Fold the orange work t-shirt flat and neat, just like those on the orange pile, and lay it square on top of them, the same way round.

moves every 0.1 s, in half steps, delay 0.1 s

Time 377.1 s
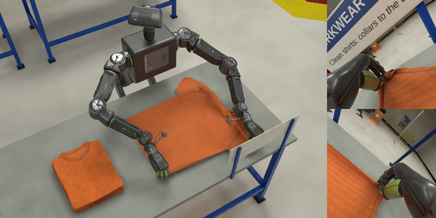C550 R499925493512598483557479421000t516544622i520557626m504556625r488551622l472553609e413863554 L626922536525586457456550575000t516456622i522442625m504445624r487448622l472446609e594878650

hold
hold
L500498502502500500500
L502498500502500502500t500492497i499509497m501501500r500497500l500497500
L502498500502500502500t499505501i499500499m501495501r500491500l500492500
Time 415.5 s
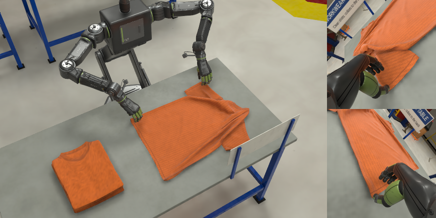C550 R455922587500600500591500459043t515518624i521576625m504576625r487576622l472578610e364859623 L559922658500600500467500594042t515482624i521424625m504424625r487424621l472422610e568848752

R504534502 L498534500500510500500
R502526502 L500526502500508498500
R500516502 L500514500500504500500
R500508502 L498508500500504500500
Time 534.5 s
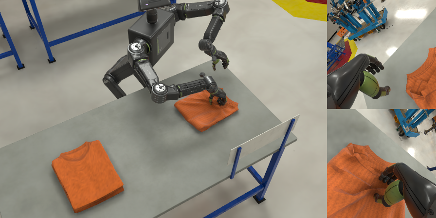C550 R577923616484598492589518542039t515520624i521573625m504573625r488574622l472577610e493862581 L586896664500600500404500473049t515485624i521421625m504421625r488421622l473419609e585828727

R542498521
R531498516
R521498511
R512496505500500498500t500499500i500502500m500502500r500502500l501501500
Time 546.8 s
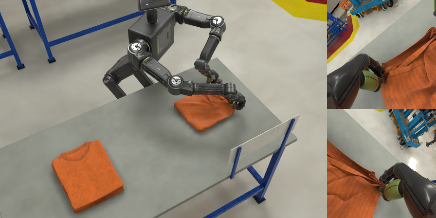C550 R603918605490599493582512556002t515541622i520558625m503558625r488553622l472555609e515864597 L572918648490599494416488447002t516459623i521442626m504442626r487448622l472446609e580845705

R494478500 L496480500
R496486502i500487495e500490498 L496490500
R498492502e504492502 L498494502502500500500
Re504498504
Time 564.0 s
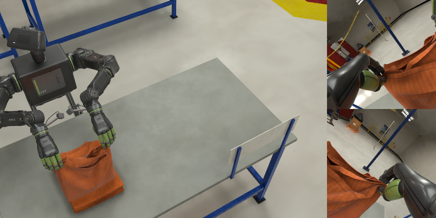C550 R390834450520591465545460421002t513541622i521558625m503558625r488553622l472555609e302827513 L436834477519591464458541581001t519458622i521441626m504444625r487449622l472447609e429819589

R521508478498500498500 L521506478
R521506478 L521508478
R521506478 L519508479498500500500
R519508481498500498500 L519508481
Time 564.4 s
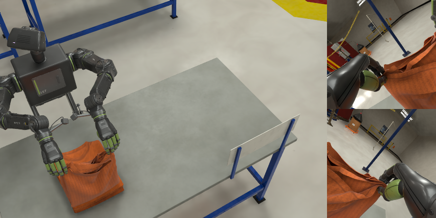C550 R396836444520591464544458421002t513541622i521558625m503558625r488553622l472555609e311828515 L442836471519591463459542581000t519458622i521441626m504444625r487449622l472447609e425823583

R515508483 L515506483498500498500
R513506485 L513504485
R511504489 L511506487
R509504491496500498500 L507504491498500500500
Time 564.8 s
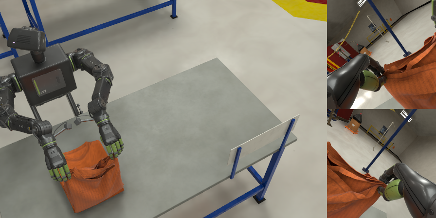C550 R399839440521591463544458421002t513541622i521558625m503558625r488553622l472555609e318830517 L445839466520590462459543580000t519458622i521441626m504444625r487449622l472447609e420826578

R506504494 L506502496
R502502496 L504502498
R502500500 L502502500
R502500502 L500500500
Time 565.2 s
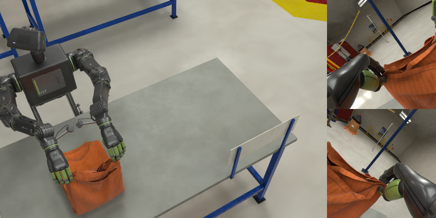C550 R401840438522590462544456422002t513541622i521558625m503558625r488553622l472555609e320830518 L447840464520590461459543580000t519458622i521441626m504444625r487449622l472447609e418827576

hold
hold
hold
hold
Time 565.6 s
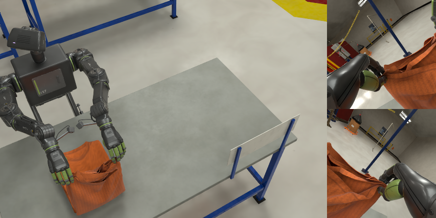C550 R402840437522590462544456422002t513541622i521558625m503558625r488553622l472555609e321830519 L447840464520590461459543580001t519458622i521441626m504444625r487449622l472447609e417828575

R496498504
R492498505 L497498508
L497498510
hold
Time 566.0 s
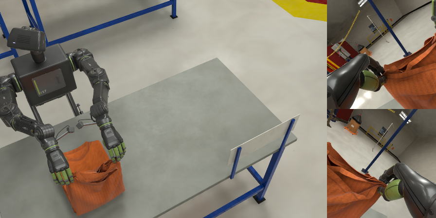C550 R401840437522590462544456422002t513541622i521558625m503558625r488553622l472555609e320831518 L447840464520590461459543580000t519458622i521441626m504444625r487449622l472447609e417828576

hold
hold
hold
hold
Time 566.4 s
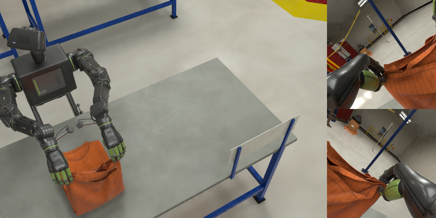C550 R401840437522590462544456422002t513541622i521558625m503558625r488553622l472555609e320831518 L447840464520590461459544580000t519458622i521441626m504444625r487449622l472447609e418827576

hold
hold
hold
hold
hold
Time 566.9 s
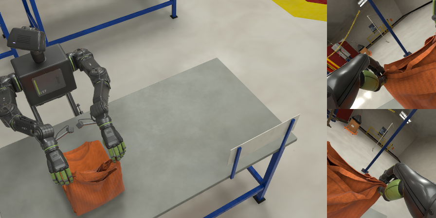C550 R401840437522590462544456422002t513541622i521558625m503558625r488553622l472555609e320831518 L447840464520590461459543580000t519458622i521441626m504444625r487449622l472447609e418827576

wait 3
R496498506 L496498506
R496500506 L496500506
R496502506 L497500508
R495504508 L497504510
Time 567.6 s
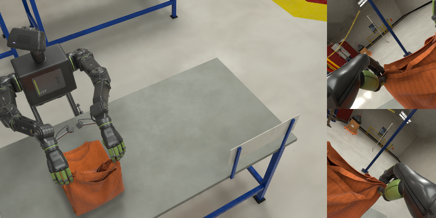C550 R401840438522590462544456422002t513541622i521558625m503558625r488553622l472555609e319831518 L447840464520590461459544580000t519458622i521441626m504444625r487449622l472447609e419827577

R493504509 L497504510
R493506511502500502500 L495506510
R493508513 L491508513
R493510515 L493510517
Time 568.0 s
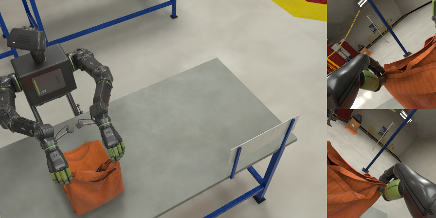C550 R400843439521590462545457421002t513541622i521558625m503558625r488553622l472555609e316832516 L446842466520590461459544580000t519458622i521441626m504444625r487449622l472447609e423827579

R491512515 L491512517502500500500
R489514519 L491518519
R487518519 L487520521502500502500
R486522523502500500500e471502490 L488522525
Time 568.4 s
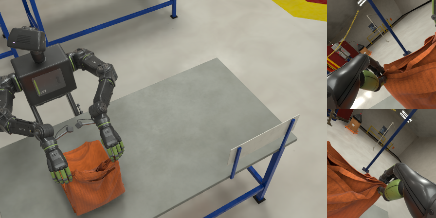C550 R398846442521590462544457421002t513541622i521558625m503558625r488553622l472555609e310834513 L444846469520591462459543581001t519458622i521441626m504444625r487449622l472447609e428827583

R484526527502500502500e471504490 L486524527
R484526529502500502500 L484528529
R484528531 L482528531
R480530531 L482530533502500502500
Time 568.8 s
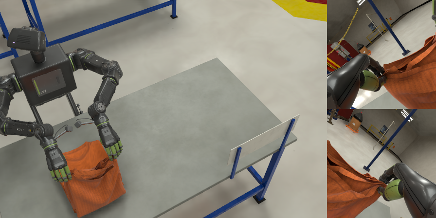C550 R395852447520591463545458421002t513541622i521558625m503558625r488553622l472555609e304835511 L441852474519591462459542581001t519458622i521441626m504444625r487449622l472447609e433827588

R478532532502500502500 L480532533
R478534534 L478534536
R479536538 L479536538502500500500
R479536538502500500500 L479536538504500502500
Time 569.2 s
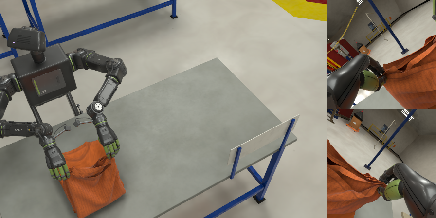C550 R390861455520591464545459421002t513541622i521557625m503558625r488553622l472555609e294839508 L436861482519591463458541581001t519458622i521441626m504444625r487449622l472447609e440829594

R479536538 L479536538
R477538540502500502500e474512496 L477538542
R475540542502500502500e474508498 L475542542
R475540542 L475542542502500500500
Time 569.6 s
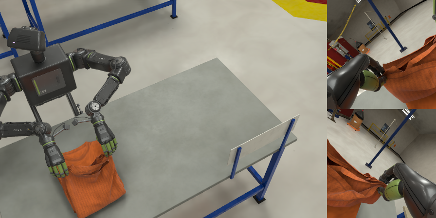C550 R385870464519592465545460420002t513541622i521557625m503558625r488553622l472555609e287842507 L431870491518592464458540581001t519458622i521441626m504444625r487449622l472447609e444831599

R475542542502500502500 L475542544
R475540542 L475538544502502502500
R473544546502500502500 L475544546
R473544546 L473544546
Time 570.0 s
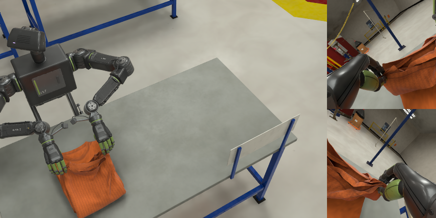C550 R379880473519592466545461420002t513541622i521557625m503558625r488553622l472555609e281846507 L426880500517592465458539582001t519458622i521441626m504444625r487449622l472447609e447834603

R473544546502500502500 L473544546502500500500e509508509
R473544546 L473546546e506510506
R473544544502500500500 L473544546502500502500e509516507
R475544544 L475542544e506522504
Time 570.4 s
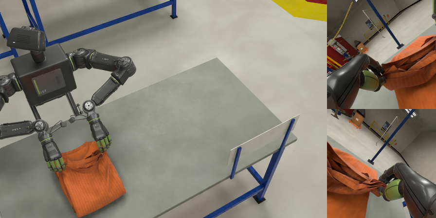C550 R373890483519593467545462419002t513541622i521558625m503558625r488553622l472555609e276851507 L420890510517593466458538582001t519458622i521441626m504444625r487449622l472447609e449837605

R475538542502500502500 L475538542502500500500
R477536540 L477536540
R478532534 L480532535502500502500
R482530529 L482530531
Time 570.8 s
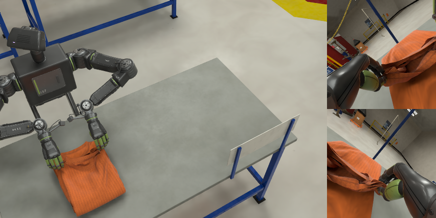C550 R369898491518593468546463419002t513541622i521558625m503558625r488553622l472555609e274855507 L415898518517593467458537583001t519458622i521441626m504444625r487449622l472447609e450841605

R484526527502500502500e494508500 L484526527502500500500
R488520525 L486522523
R489516521 L487516521
R489514517 L489512519
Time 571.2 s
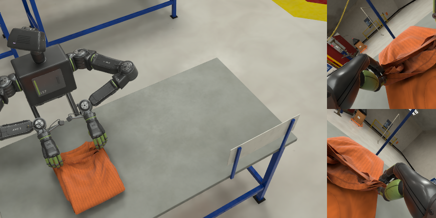C550 R365903496518593469546464419002t513541622i521558625m503558625r488553622l472555609e273857508 L412903523517593468458536583001t519458622i521441626m504444625r487449622l472447609e451845605

R491512515 L493512515
R495506510 L495506508
R496502506 L496502506
hold
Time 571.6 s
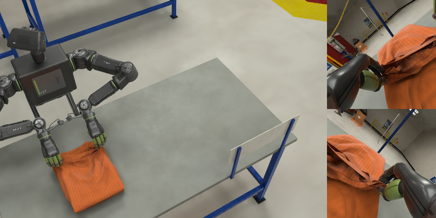C550 R364906498517593469546464419002t513541622i521558625m503558625r488553622l472555609e272859508 L410906525517593468458536583001t519458622i521441626m504444625r487449622l472447609e451846605

hold
R500498502 L500498502
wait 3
R500498500 L500498500
R502498500
hold
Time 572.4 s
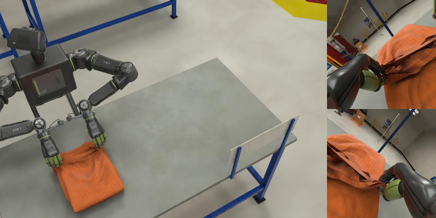C550 R364906498517593469546464419002t513541622i521558625m503558625r488553622l472555609e272859508 L411906525517593468458536583001t519458622i521441626m504444625r487449622l472447609e451846605

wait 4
R496498502 L500500504
R492500503 L500500506
R490502507 L499502510
R491502511 L495502512
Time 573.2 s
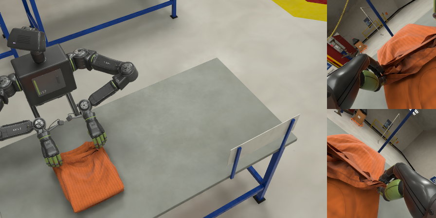C550 R363906498517593469546464419002t513541622i521558625m503558625r488553622l472555609e271860508 L411906526516593468458536583001t519458622i521441626m504444625r487449622l472447609e451847606

R491504515 L491504515502500502500
R491504515502500500500 L491506515
R493504515 L491504515
R493504515502500502500 L491504515
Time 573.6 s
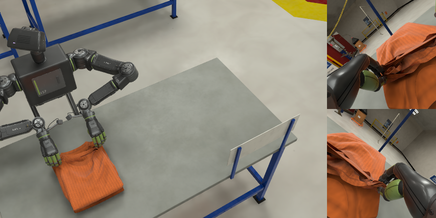C550 R362908501517594469546465418002t513541622i521558625m503558625r488553622l472555609e270861508 L409908528516594469457535583001t519458622i521441626m504444625r487449622l472447609e451847606

R491504515 L491504513
R493504511 L493504511502500500500r500501500
R495502508 L495502508
R496500506 L496500506
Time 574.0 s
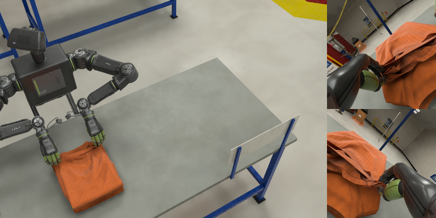C550 R360909503517594470546466418002t513541622i521558625m503558625r488553622l472555609e270861509 L408909531516594469457535584001t519458622i521441626m504444625r487449622l472447609e451848605

hold
L498500504
hold
hold
hold
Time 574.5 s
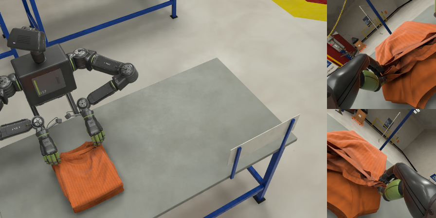C550 R360909504517594470546466418002t513541622i521558625m503558625r488553622l472555609e270862509 L407909531516594469458534584001t519458622i521441626m504444625r487450622l472447609e451848605

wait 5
R498500506504500504500e502488498 L498498504506500504500
R497502508510500505500 L496500506510500505500
R497502508513500507500 L494500506510500505500
R497504508513500507500t504520492 L493500509513500507500m501507497
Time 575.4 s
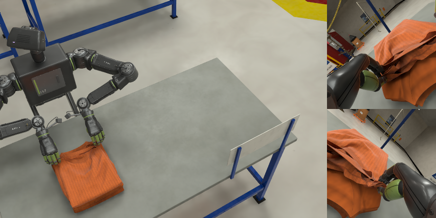C550 R359910505514596475547471417002t514541622i521558625m503558625r488553622l472555609e270860508 L407910532513596474457529585001t519459623i521441626m504444625r487450622l472447609e451847605

R497502510510500505500t503515495i499490497m501494498r500501500l500501500 L495498508513500507500t499486494i499513495m501505498r500498500l500499500
R495500510510500505500t502502499i500498499m501500499r500506500l500506500 L495500510510500505500t497499499i500504498m500499499r500492500l500494500
R495500510510500505500t502493501i500502500m500502500r500508500l500507500 L495502510510500505500t496508501i500498499m500496500r500489500l500490500
R495500508510500505500t501490501i500505500m500505500r500509500l500507500 L495500510510500505500t496510501i500496499m500494500r500491500
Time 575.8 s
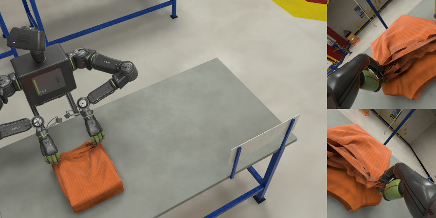C550 R358911507510598483548480414005t514539623i521559625m504559625r488556622l472558609e270859508 L405910534509598483455520587004t518461623i521441626m504442625r487445622l472444609e451846605

R495500508508500505500t501489501i500507500m500506500r500507500l500507500 L495500510510500505500t497511501i500494499m500493500r500492500l500493500
R495498510508500505500t500491501i500507500m500506500r500505500l500506500 L495500508510500505500t499509501i500493500m500493500r500493500l501493500
R495498510510500505500t500495500i500505500m500505500r500505500l500506500 L497500508510500505500i500492500r500494500l501493500
R497500508510500505500 L497500508508500503500t500502500i500494500
